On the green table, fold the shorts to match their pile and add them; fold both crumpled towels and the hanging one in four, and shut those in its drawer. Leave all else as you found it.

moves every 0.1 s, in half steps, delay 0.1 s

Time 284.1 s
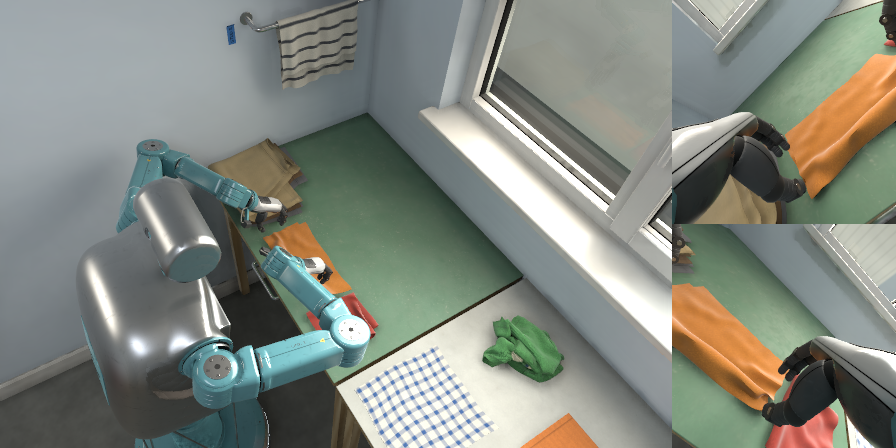C551 R496838462500600500585500553047t515516624i521578625m504577625e520787391 L462838514500600500415500447047t515484624i521422625m504422625e376791535

R500500500
hold
hold
hold
L498500499
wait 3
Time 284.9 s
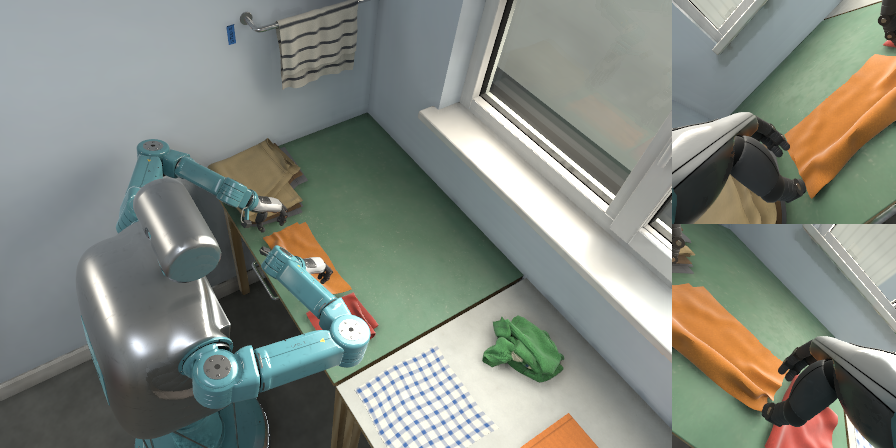C551 R496838462501600500585499553047t515516624i521578625m504577625e520787391 L462838514500600500415500447047t515484624i521422625m504422625e376791535

R513492498503510495500t500495500i500505500m500506500 L511492497503510495500t500505500i500495500m500495500
R529480499506518490500 L522480495506520487500
R544470497510512483500 L533470492510514480500
R557464495512500477500e517470473 L541464490510504476500
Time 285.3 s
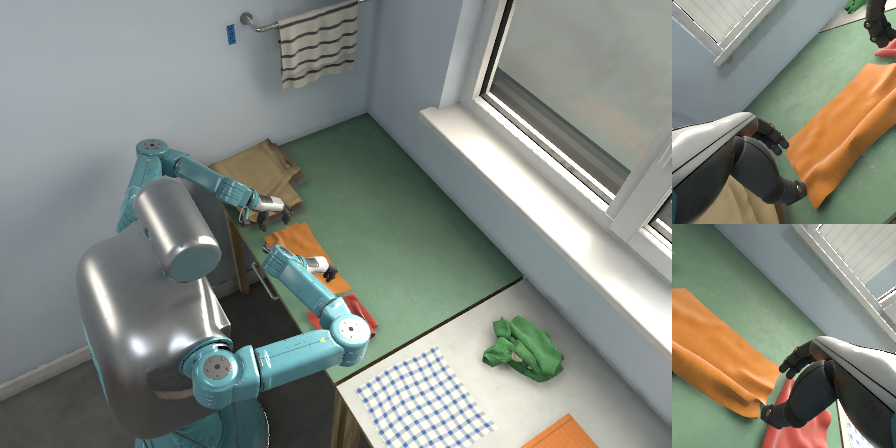C551 R501835462508600504588491546056t515512624i521582625m504583625e520786390 L466835513508600504411509454056t515488624i521418625m504418625e376791535

R566460491514494473500e518466462 L549458485510498471500
R571456492516494470500e518470455 L554456484512498470500
R571454492516494470500e516474454 L555456482514498469500
R571456492516494470500e516476451 L555456479514498469500
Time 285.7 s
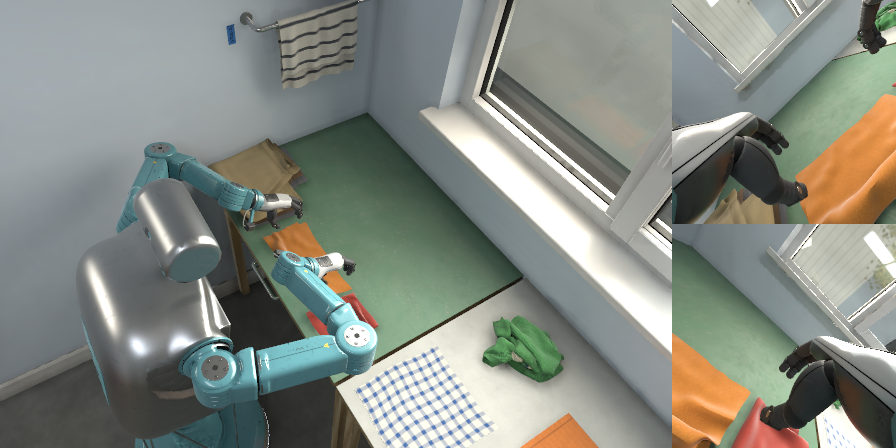C551 R517825461528595516582468548057t515511624i521582625m504583625e524779381 L478826510529595513416531455056t515489624i521417625m504417625e383795535

R572458490515494472500 L556456478513498471500
R570456489517494473500 L556456478515498472500
R569456486517494473500 L555458475515498472500
R569458486516494474500 L556458473514498473500
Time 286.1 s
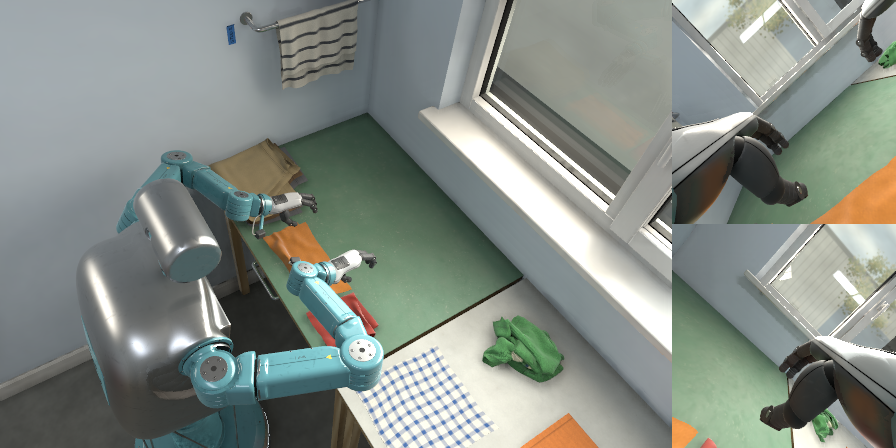C551 R532816459545585528571447546057t515511624i521583625m504583625e527776370 L491816506548585523426553459056t515489624i521417625m504417625e395801533

R569460486515496476500e503488448 L554458472516496474500e565518481
R569460486516496477500e501490452 L555458471517498475500
R569458483516496477500e500494451 L556460469518498478500
R567458482515496479500e498498454 L555462468517496480500
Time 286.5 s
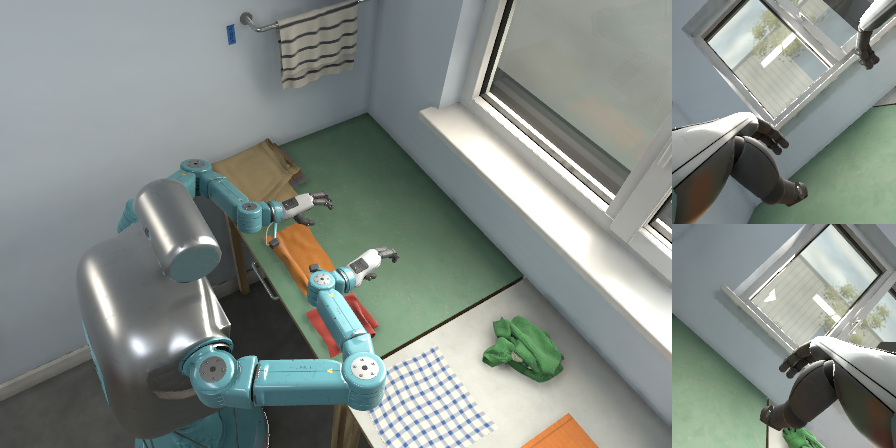C551 R547806457557572539559431541057t515511624i521583625m504583625e527774359 L503806500561572533437569465056t515489624i521417625m504417625e409805528

R567460482517496480500e497502456 L554460465517498480500
R565462481517498480500e497504463 L555460463518500478500
R565462481519500481500 L558460463520500479500
R565460481519502481500 L556462462520500479500
